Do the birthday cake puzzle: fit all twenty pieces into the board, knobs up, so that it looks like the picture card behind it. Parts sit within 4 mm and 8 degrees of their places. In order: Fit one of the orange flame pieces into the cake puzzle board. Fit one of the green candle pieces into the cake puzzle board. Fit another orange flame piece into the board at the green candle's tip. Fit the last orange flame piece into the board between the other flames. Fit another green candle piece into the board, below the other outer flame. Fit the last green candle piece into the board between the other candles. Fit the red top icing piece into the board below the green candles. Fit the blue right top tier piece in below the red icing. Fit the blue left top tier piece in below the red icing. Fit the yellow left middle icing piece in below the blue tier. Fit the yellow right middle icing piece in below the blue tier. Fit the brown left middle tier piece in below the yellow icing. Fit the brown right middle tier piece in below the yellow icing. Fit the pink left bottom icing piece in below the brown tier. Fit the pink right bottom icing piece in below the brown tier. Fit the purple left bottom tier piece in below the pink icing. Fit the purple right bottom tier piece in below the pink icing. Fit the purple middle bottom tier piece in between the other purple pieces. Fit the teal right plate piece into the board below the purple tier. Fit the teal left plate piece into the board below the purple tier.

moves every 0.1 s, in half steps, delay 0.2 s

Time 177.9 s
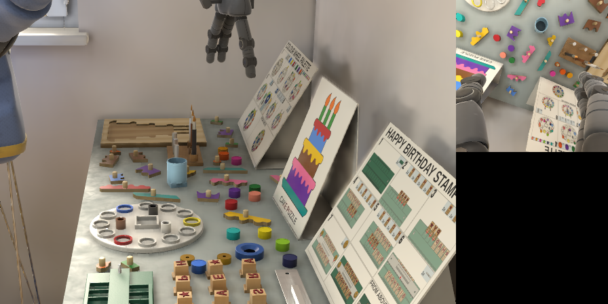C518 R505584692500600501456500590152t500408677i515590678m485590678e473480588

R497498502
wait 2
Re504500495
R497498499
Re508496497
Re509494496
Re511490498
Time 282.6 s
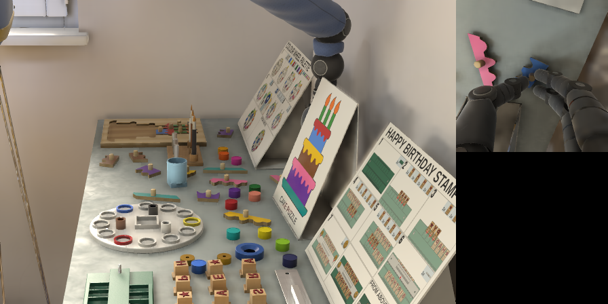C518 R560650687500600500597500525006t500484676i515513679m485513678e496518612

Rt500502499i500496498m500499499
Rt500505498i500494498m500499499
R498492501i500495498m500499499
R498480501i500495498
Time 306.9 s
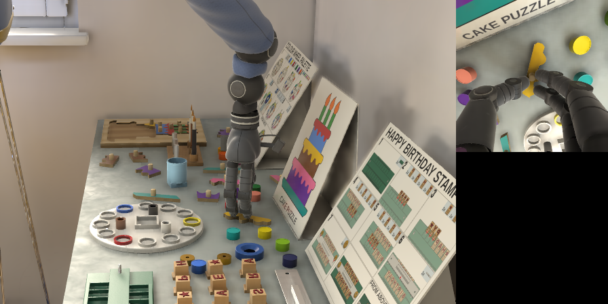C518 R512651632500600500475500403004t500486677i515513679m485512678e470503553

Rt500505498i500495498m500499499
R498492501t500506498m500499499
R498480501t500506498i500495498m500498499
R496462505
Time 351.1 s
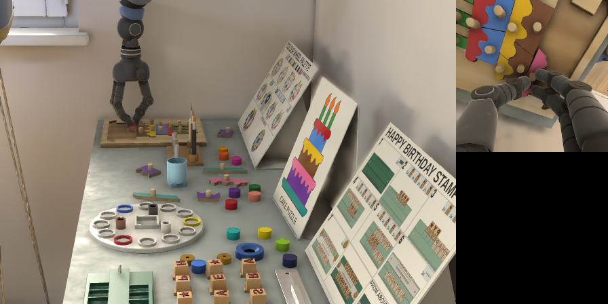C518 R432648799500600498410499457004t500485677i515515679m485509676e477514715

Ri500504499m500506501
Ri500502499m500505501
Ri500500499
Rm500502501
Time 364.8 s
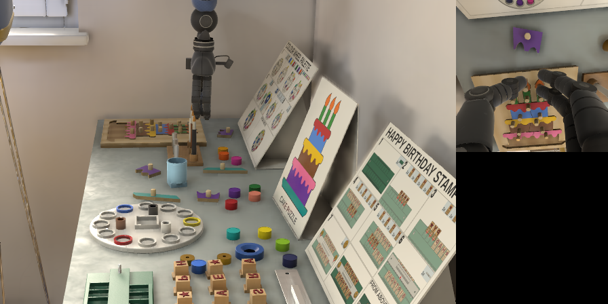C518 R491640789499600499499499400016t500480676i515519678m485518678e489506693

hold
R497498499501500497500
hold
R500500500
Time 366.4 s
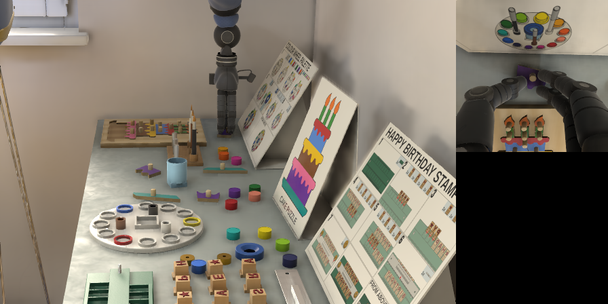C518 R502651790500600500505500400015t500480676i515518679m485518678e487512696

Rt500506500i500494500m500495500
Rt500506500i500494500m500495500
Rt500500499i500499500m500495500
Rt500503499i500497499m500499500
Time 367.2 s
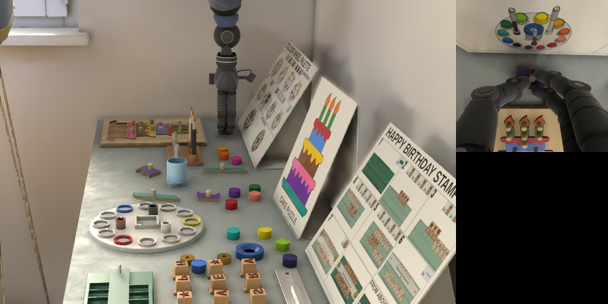C518 R502650790500600500505500400001t500487677i515513679m485509678e487511696

R491454501500508500500
R481442503500520500500e507472496
R457446507500544500500e505484489
R436460509500568500500
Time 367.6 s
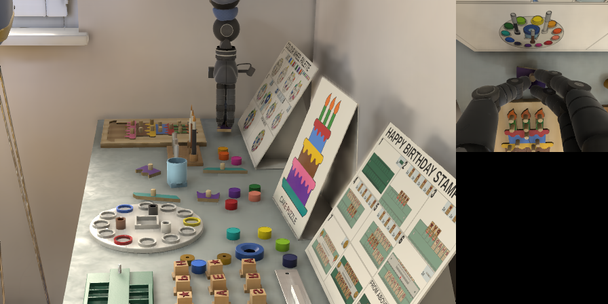C518 R500643790500600500498500400001t500487677i515513679m485508677e489507694

R424476512500582500500
R422486513500584500500
R421492511500584500500
R423492510500584500500
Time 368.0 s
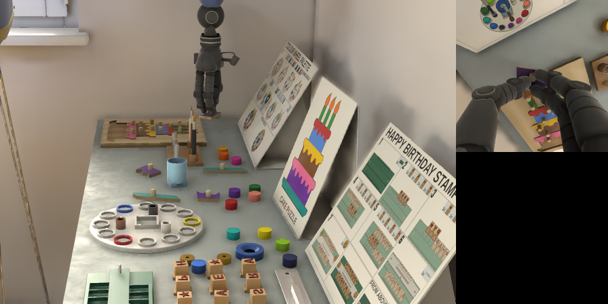C518 R486637792500600500447501415001t500487677i515513679m485507677e489511691

R423494510498584501500
R424494512498584501500
R421496511500584500500
R423498510499584498500
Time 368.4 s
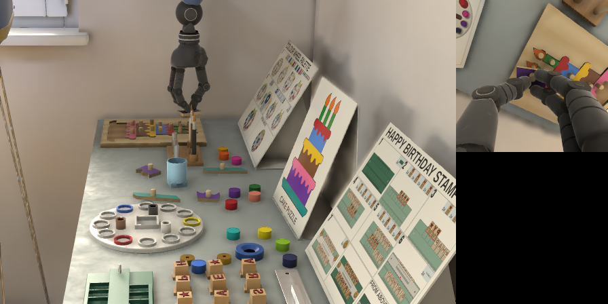C518 R471636794500600500408500461001t500487677i515513679m485507677e488520692

R423500510499584498500e481538522
R424502512500582500500e479540523
R427502510500582500500e484514527
R429504509498578501500e487498528
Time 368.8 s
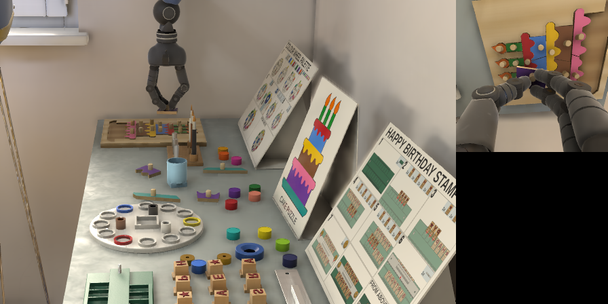C518 R455636796501600500402500520001t500487677i515513679m485507677e484528695

R430502510500576500500e486492533
R430506510500576500500e485496532
R431508508500578500500e483510528
R431510508500576500500e482502534
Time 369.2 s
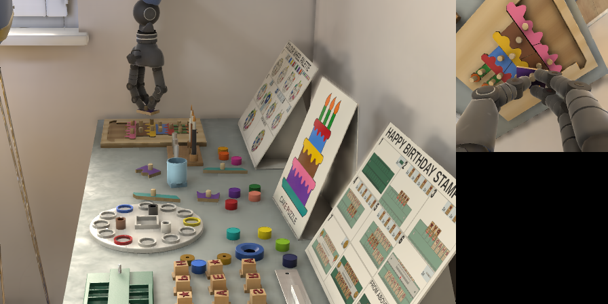C518 R441637798501600500428500569001t500487677i515513679m485507677e481527702

R436512509500568500500e484490534
R448516508500556500500e487470538
R466518503501540502500e492472527
R484508501e499478510
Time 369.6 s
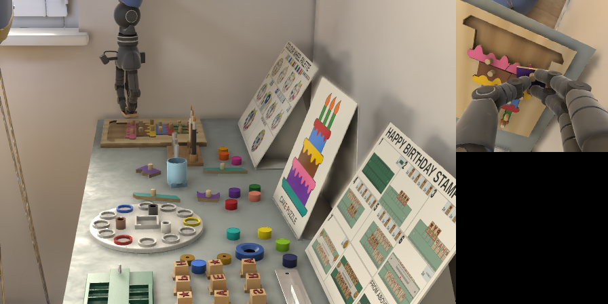C518 R428640800501600500468500595001t500487677i515513679m485507677e477525710

Re502496499
R499496498500500500500
hold
hold
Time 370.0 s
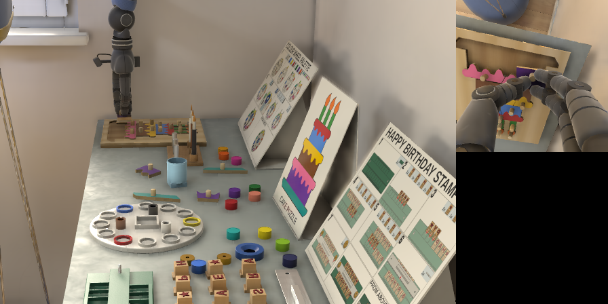C518 R426642800500600500476500597001t500487677i515513679m485507677e477522712

R488500496503506501500
R480504492504512502500
R484510494
R493514497
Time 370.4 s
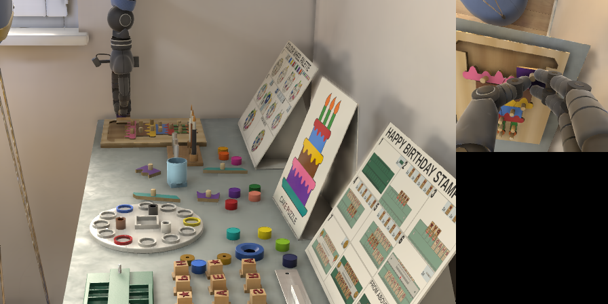C518 R424642799500600501480499598001t500487677i515513679m485507677e477524710

R497516499
R498516501
R498516501
R500514500
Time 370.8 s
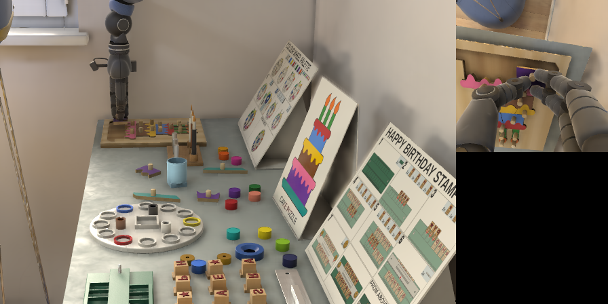C518 R423645799499600502482498598001t500487677i515513679m485507677e477526710

R504508499502500499500
R511504502
R508502502
R503502501
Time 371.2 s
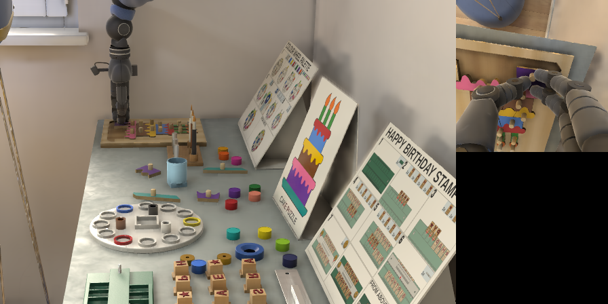C518 R424648799500600502482498598001t500487677i515513679m485507677e476528710

hold
R497500499
hold
hold
Rt500503499i500495498
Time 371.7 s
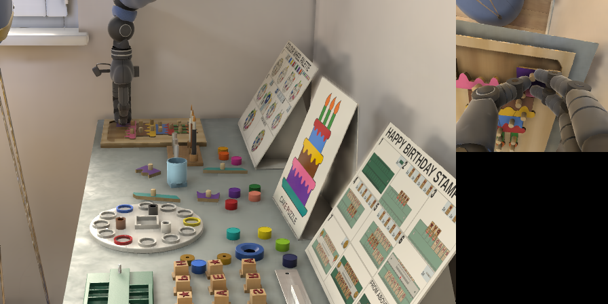C518 R425649800500600502482498598001t500487677i515513679m485507677e477528709

Rt500501500i500498500
Rt500499500i500501500m500501500
Rt500498500i500502500m500503500
Rt500496500i500503500m500504500
Rt500495500i500504500m500505500
Rt500493500i500506499m500508501
Rt500494500
Rt500495500i500502500
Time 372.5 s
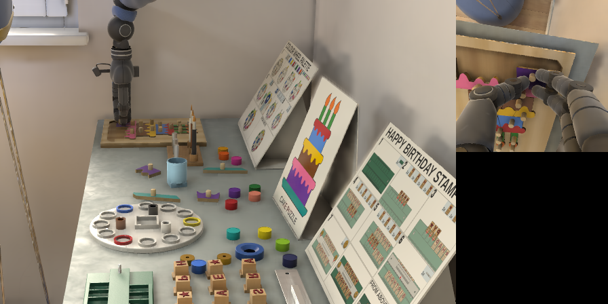C518 R425649800500600502482498598009t500483677i515517679m485512677e476529710

Ri500499500m500502500
hold
Rm500501500
R498496501
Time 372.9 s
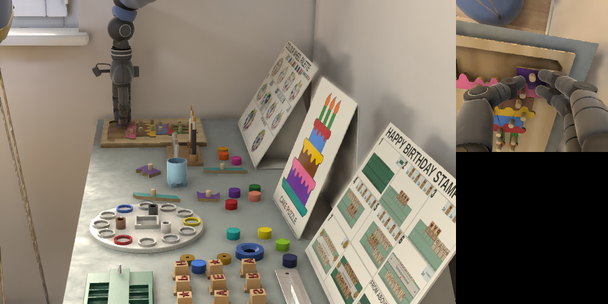C518 R425649800500600502482498598018t500477677i515519678m485518678e476529710

R498488501t500501500
R501476497t500502500
R505464482500492500500t500503500
R513458462498482501500
R530462432497466499500e541454446
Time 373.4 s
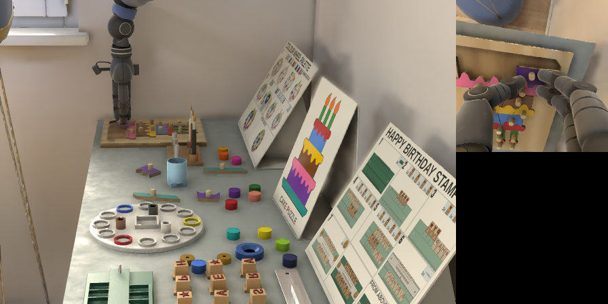C518 R425647800500600502482498598018t500478677i515519678m485518678e477527709

R542470405497452499500e550448426
R549474389497444499500
R549474386497442499500
R547474387497442499500
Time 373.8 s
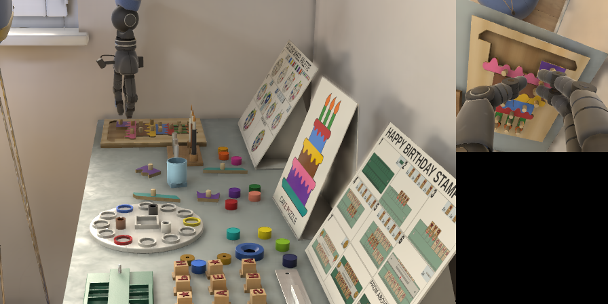C518 R432639784500600501455499589016t500480677i515519678m485518678e487516694

R549476389498444501500e541446396
R549476386498444501500e537448389
R547476390498444501500e532452385
R549476389498442501500e525452385
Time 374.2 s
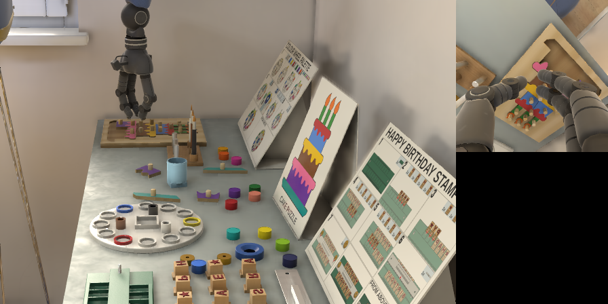C518 R443634760500600501423500564016t500480677i515519678m485518678e496505673

R548476391498444501500
R549474389498444501500
R547476390498444501500
R549484389497442499500
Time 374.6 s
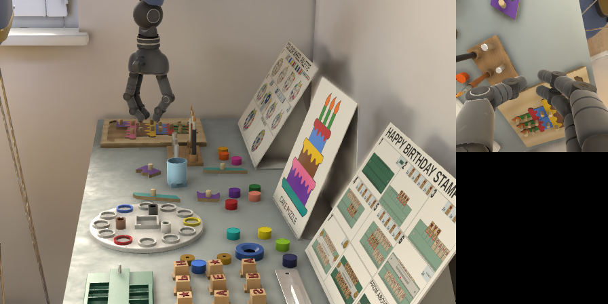C518 R453629737500600501404500528016t500480677i515519678m485518678e500495648

R549492389497444499500e495464383
R547502390498444501500e489470382
R547508390498444501500e484476378
R547512390498442501500e479482382
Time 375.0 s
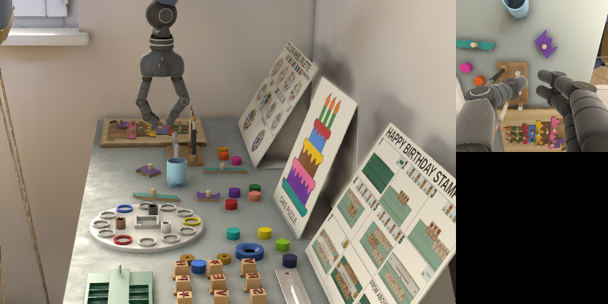C518 R464627713500600500401500487016t500480677i515519678m485518678e500488623

R549514389500442500500e473484383
R547514390500442500500
R545514391500444500500
R544532396499446498500
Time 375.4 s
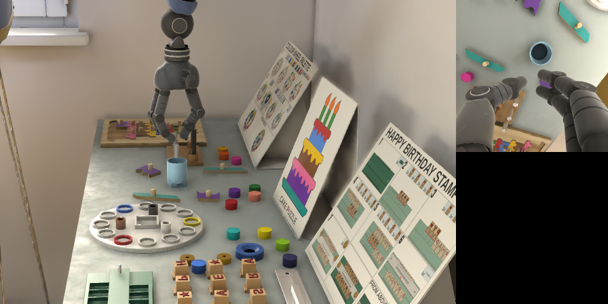C518 R473629693500600500412500452016t500480677i515519678m485518678e496485605

R540550409499452498500
R531552427500462500500
R521540448500472500500
R510520475499486498500e471570438
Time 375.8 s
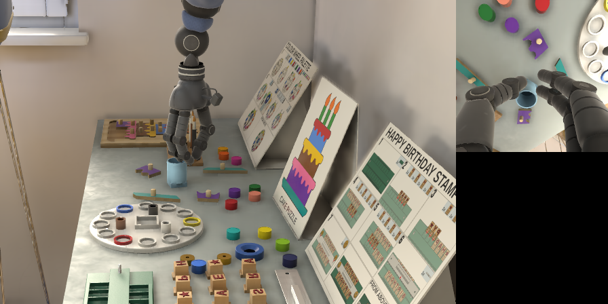C518 R484638669500600500439500421016t500480677i515519678m485518678e488487581

R502504492e474568450
Re486532476
hold
hold
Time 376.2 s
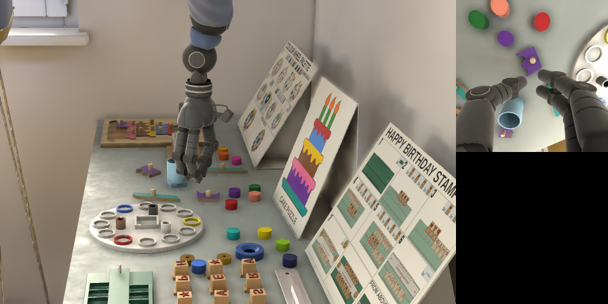C518 R486642663500600500447500415016t500480677i515519678m485518678e484496574

R498498504
R498498504
R498498504
R498496504
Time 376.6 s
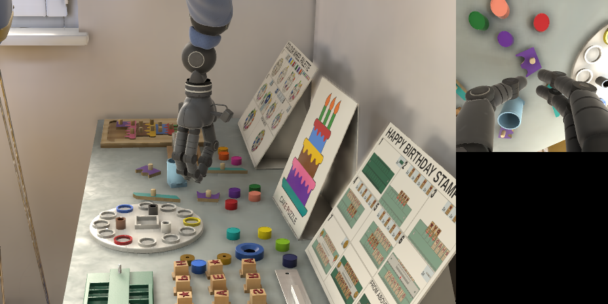C518 R486642664500600500446500416016t500480677i515519678m485518678e485496574

hold
hold
hold
R515510490
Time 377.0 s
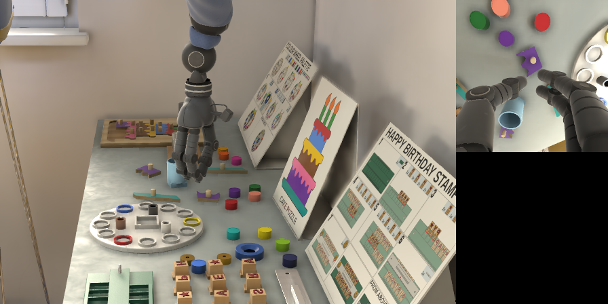C518 R486642664500600500446500416016t500480677i515519678m485518678e485496574

R529522483e487528477
R526530485e483548475
R512530492e489542488
R501526497e495528496
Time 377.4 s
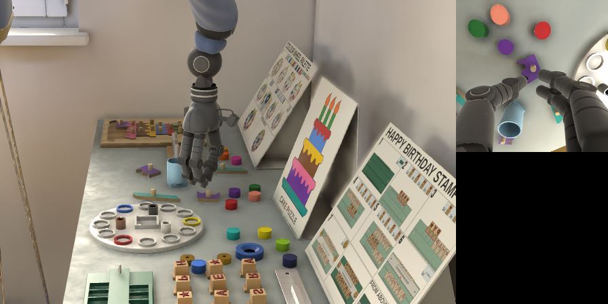C518 R491646662500600500446500416016t500480677i515519678m485518678e483501572

R498520501
R497510502
hold
hold
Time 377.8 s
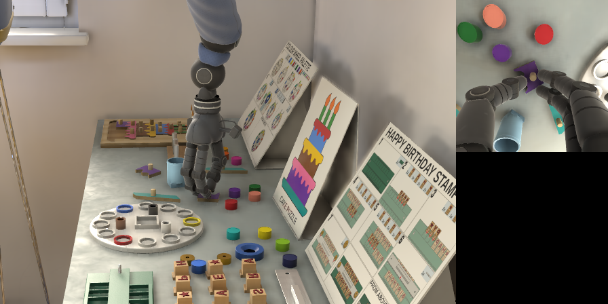C518 R491651661500600500446500416015t500480676i515519678m485518678e483505572

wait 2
R497498499
R499498498
hold
Rt500499500
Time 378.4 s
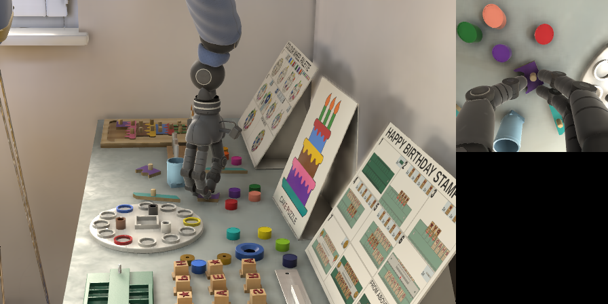C518 R491651661500600500446500416015t500480676i515519678m485518678e483505571

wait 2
Rt500504500i500494500m500495500
hold
Rt500504500i500494500m500495500
Rt500504500i500500499m500495500
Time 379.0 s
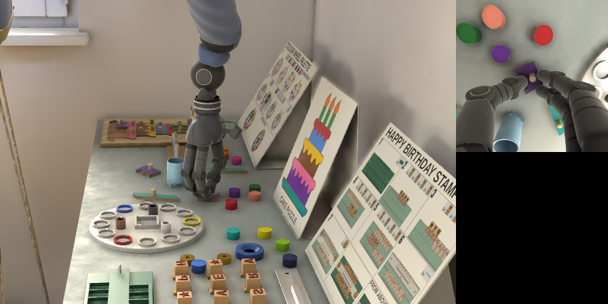C518 R492651661500600500446500416010t500483676i515515679m485515678e482505571

Rt500504500m500495500
Rt500499500m500495500
Rt500501500i500498500m500499500
Rt500503499i500495499m500499499
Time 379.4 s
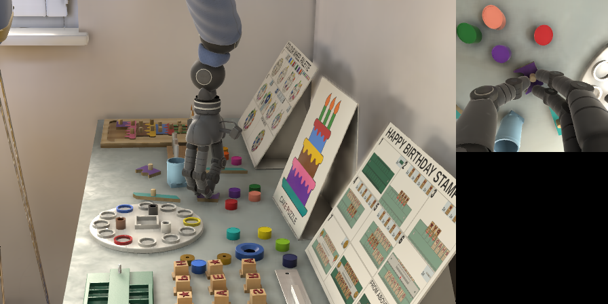C518 R492651661500600500446500416004t500486676i515515678m485509678e482505571

R497492502t500504499m500499499
R497482502t500504499i500495499m500498499
R496464505
R492444510500502500500
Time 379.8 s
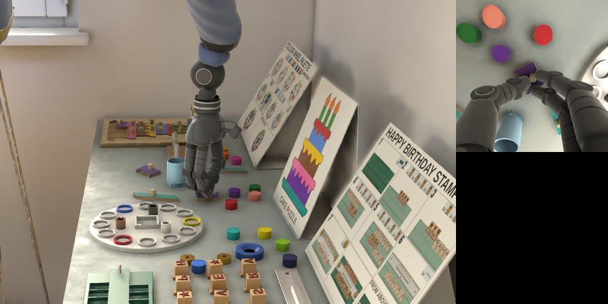C518 R491650661500600500446500416001t500487676i515514678m485508677e482504571

R483426528500510500500t500504498
R470408556500520500500i500495498e516458528
R453420584498530501500e533466557
R441446606498538501500e544488591
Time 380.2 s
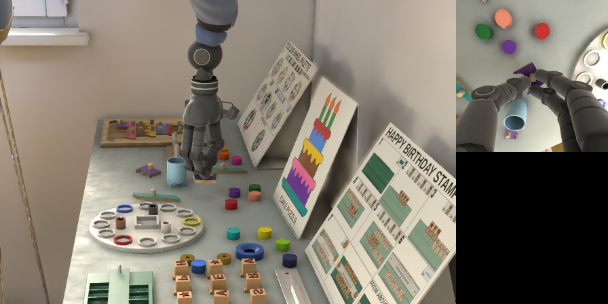C518 R488636666500600501441501420001t500487676i515514678m485507677e483497572

R433478616498542501500e547512608
R433490619500542500500e544520617
R433492619500542500500
R430494618500542500500
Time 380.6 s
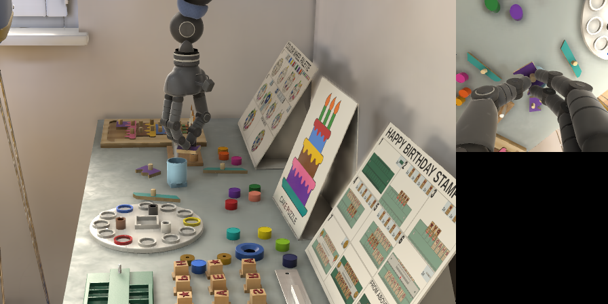C518 R476629689500600500420500440001t500487676i515513678m485507677e493497593

R431494620500542500500
R430500618500542500500e521532633
R431506617500542500500e513532633
R431514617500544500500e506536635
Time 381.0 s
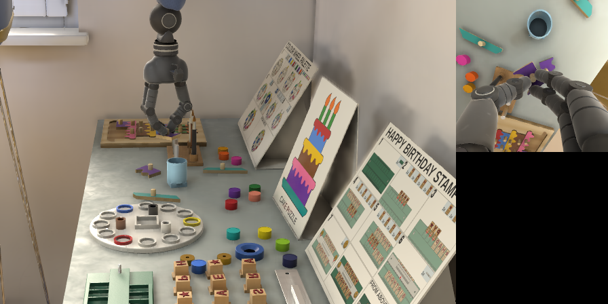C518 R463628710500600500407500463001t500487676i515513678m485507677e498501614

R433520616500542500500
R433522616502542499500
R433522616502542499500
R433522616502542499500
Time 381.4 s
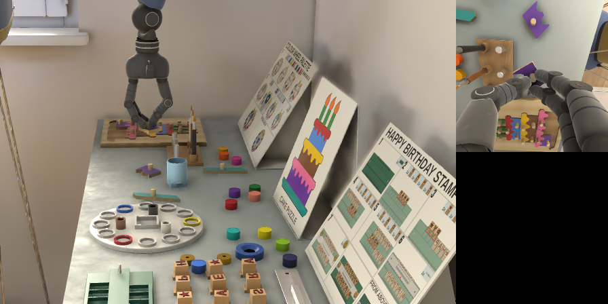C518 R447632738500600500400500497001t500487676i515513678m485507677e499511651

R430522616502542499500e467544625
R432524615502542499500e460540625
R440524602502536499500e463520611
R454526576500528500500e469488598
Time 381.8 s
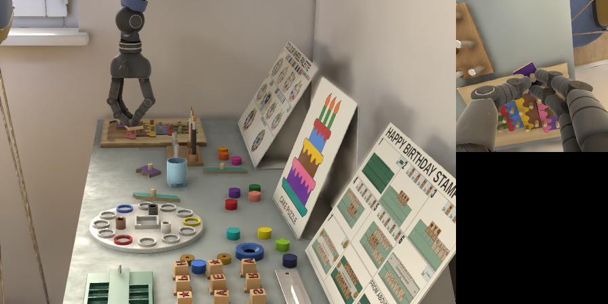C518 R434637761500600500404500527001t500487676i515513678m485507677e492521678

R474520544502516499500e481470565
R489510519e493480526
R498500501503502501500
hold
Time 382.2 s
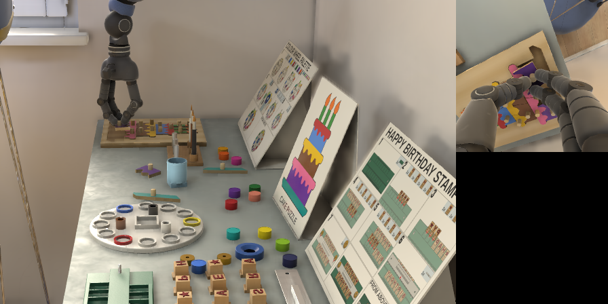C518 R427642773501600500408501540001t500487676i515513678m485507677e487517693

hold
R492508498502506503500
R488516496505514504500
R489520495
